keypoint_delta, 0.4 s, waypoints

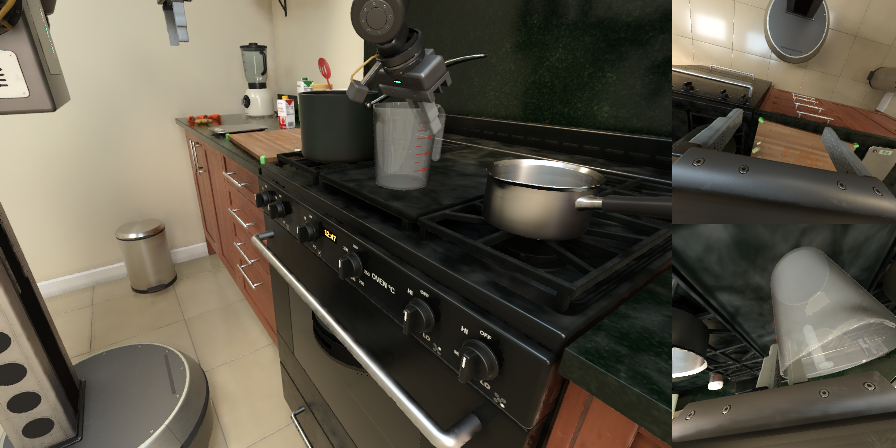R 161 85 609, 48 80 37, -53 -7 84, 10. L -369 -78 908, 0 100 0, -53 0 85, 110. Camera 1140, -1 41 91, 100 1 0

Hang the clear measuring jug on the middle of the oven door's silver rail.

R498490499497501503502502496 L500500500
